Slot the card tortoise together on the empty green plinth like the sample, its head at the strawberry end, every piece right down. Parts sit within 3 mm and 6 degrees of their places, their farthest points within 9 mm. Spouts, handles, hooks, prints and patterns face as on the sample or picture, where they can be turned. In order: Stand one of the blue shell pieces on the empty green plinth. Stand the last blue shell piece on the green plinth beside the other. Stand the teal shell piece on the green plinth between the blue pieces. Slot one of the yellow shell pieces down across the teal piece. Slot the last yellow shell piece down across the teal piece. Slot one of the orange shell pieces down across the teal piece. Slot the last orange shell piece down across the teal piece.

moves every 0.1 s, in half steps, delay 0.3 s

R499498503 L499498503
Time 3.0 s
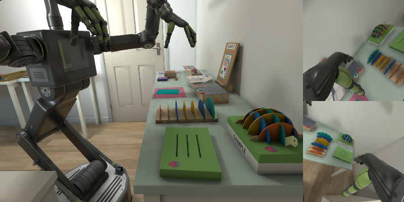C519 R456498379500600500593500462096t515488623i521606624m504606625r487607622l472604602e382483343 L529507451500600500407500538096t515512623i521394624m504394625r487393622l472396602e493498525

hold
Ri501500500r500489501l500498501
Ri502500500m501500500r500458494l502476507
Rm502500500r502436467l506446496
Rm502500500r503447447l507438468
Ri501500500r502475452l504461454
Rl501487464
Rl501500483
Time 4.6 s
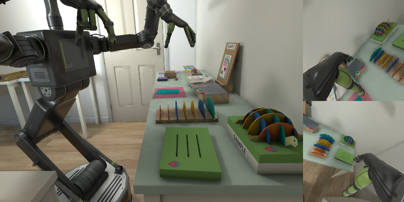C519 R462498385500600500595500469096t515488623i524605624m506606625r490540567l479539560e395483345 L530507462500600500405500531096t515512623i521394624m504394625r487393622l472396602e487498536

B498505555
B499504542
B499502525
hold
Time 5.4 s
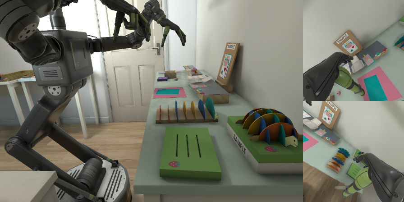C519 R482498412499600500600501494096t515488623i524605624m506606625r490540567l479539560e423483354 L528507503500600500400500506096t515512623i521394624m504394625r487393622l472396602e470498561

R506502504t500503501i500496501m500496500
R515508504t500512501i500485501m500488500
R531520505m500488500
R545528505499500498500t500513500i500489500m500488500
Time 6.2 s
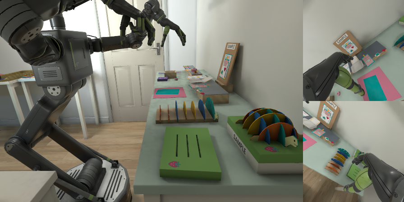C519 R490504412500600500600500494074t515502624i524590626m506592625r490540567l479539560e428485355 L528507503500600500400500506096t515512623i521394624m504394625r487393622l472396602e470498561

R579554509499500494500t500510500i500488500m500488500
R579554509499500494500t500509500i500487500m500488500
R579556509499500494500t500509500i500487500m500488500e536516525
R578558510498502492500t500510500i500494500m500488500e538518529
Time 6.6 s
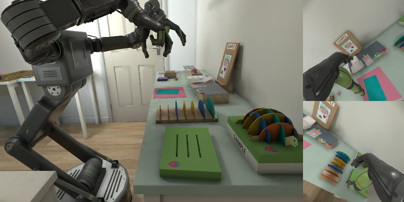C519 R508515414503600500600497494044t515517624i524575626m506577625r490540567l479539560e436490359 L528507503500600500400500506096t515512623i521394624m504394625r487393622l472396602e470498561

R575558509498502492500t500510500i500495500m500495500
R575562509501500493500t500501500
R572564508t501506498i499494498m500496498r500501498l500500499
R565566507499500494500t500503500i500499500m500498500r500501500l501500500
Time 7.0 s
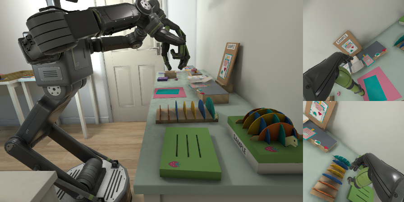C519 R525528415506600499600493493019t515528625i524562626m506562626r490540567l479539560e444494366 L528507503500600500400500506096t515512623i521394624m504394625r487393622l472396602e470498561

R549562506t500507499i500497499m500497499r500500499
R533552504t501512497i499495498m500496498r500500497l500501498
R519536502t500499500i500501500m500501500r500500501l500500501
R505522502t500497501m500501501r500500501l500500501
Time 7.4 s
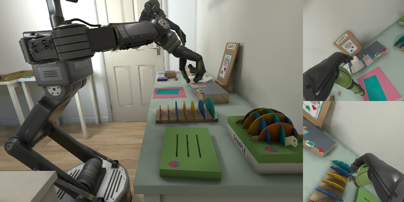C519 R540543417509600498599491494010t516533624i523558625m506559625r490540566l479539559e451501372 L528507503500600500400500506096t515512623i521394624m504394625r487393622l472396602e470498561

R500510500t499494502
hold
hold
hold
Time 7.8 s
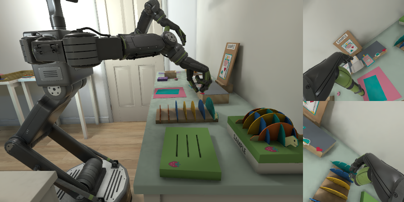C519 R544550417510599498599490494008t515535624i523558625m506559625r490540566l479539560e452504374 L528507503500600500400500506096t515512623i521394624m504394625r487393622l472396602e470498561

hold
R496496502
R496494502
hold
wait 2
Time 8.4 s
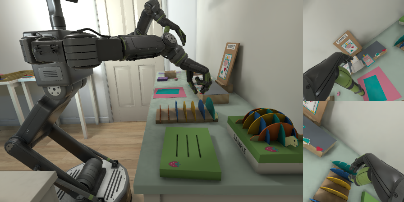C519 R544551417510599499599490494010t515534624i523559625m506560625r490540566l479539560e452504374 L528507503500600500400500506096t515512623i521394624m504394625r487393622l472396602e470498561

R498506501
R498516501
R498528501
R498534501
R498534501
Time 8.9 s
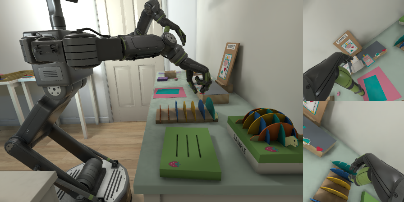C519 R544552417510599499599490494010t515534624i523559625m506560625r490540566l479539560e452505374 L528507503500600500400500506096t515512623i521394624m504394625r487393622l472396602e470498561

R498530501
R498522501
R496524500
R496524500m501505503
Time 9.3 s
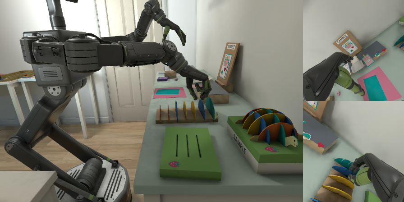C519 R544559417510599499599489494010t515534624i523559625m506559624r490540566l479539560e452508374 L528507503500600500400500506096t515512623i521394624m504394625r487393622l472396602e470498561

Rm501507505
Rm501508506
Rm501509507
Rt500505500i500496500m501505506
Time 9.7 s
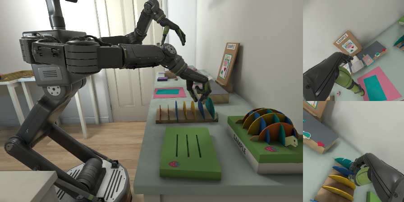C519 R544560417512599498599488494008t515534624i523559625m506555621r490540566l479539560e452508375 L528507503500600500400500506096t515512623i521394624m504394625r487393622l472396602e470498561

Rm500503504
R496522500t500505500i500495500m500501504
Rt500505500i500498500
Rt500504500i500501500m500502504
Rt500504500m500502504
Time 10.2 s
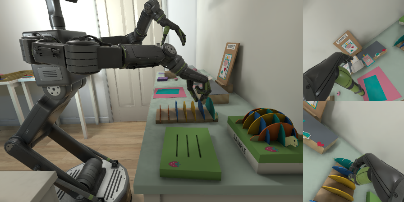C519 R544559417512599498599488494002t515538624i524556625m506554621r490540566l479539560e453508375 L528507503500600500400500506096t515512623i521394624m504394625r487393622l472396602e470498561

hold
R491520500t499500500
Rt500501500i500499500m501506504
R491512500t500507497i499496499m500503502r500500499l500500499
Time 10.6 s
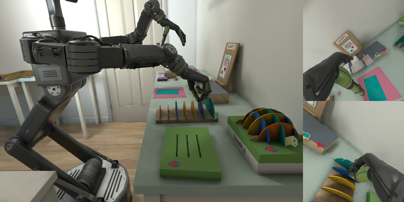C519 R545559417512599498599488494000t515542625i524557625m506552622r490540566l479539560e453508375 L528507503500600500400500506096t515512623i521394624m504394625r487393622l472396602e470498561

R493502499t501509497i499495499m500502502r500500497l500500497
R493482494
R491462482t500504498m500501501r500500497
R486450456501502502500t500505498m500499500r500501497l501501498
R478454431t500506498l501501498
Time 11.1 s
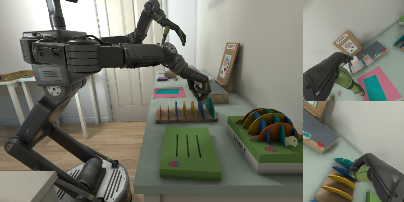C519 R544558417510599498599490494000t515546623i523555625m506555624r490540564l478539557e452507374 L529508503499600500400499506096t515512623i521394624m504394625r487393622l472396602e470498561

R473468411501504502500t501507497i499496498m500498499r500501498l501501498
R472480403502506504500t501508497m500498499r500501498l500501498
R472488403500504504500t501509497i499495498m500497499r500501498
R472492403499504503500t501510496m500497499r500501497l500500498
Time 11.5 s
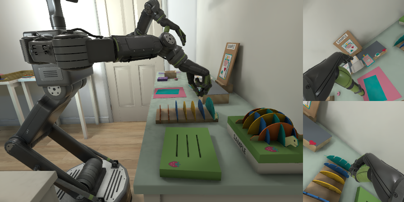C519 R540550403509600499599491492000t515546623i523554625m506554624r490541561l479540555e446504366 L528507503500600500400500506096t515512623i521394624m504394625r487393622l472396602e470498561

R471494401499506503500t500502499i500498499m500501500l500501498
R469496402t500501500i500499500m500502501
R470496404501504502500t500501500r499500500l500500501
R472500407501504502500t500501500r500500502
